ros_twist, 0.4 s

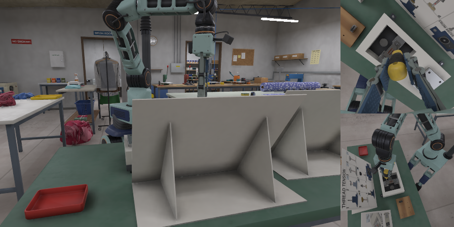R 516 -76 252, 0 0 -100, 46 -89 0, 31. Base. Camera 960 -654 318, -71 68 -20, 69 72 0

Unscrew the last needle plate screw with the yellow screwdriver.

twist: {linear: {x: 0.002, y: 0.001, z: -0.001}, angular: {x: -0.01, y: -0.01, z: -2.25}}
gripper: {position: 0.000}
cmd_vel: {linear: {x: 0.000, y: 0.000}, angular: {z: 0.000}}
